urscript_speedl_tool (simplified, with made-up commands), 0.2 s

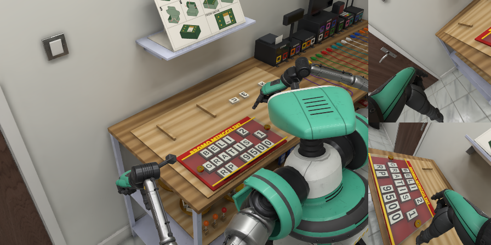R 301 895 1214, 0 100 0, -96 0 28, 71, tips 15 -12 123, 15 105 124, 7 43 74, -10 40 66, -21 39 59. L -193 916 793, 0 100 -1, 63 0 -77, 72, tips 15 12 123, 15 -106 124, 6 -44 74, -10 -40 66, -21 -39 60. Base. Camera 1898, -3 62 79, 100 5 0

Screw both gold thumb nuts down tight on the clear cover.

halt
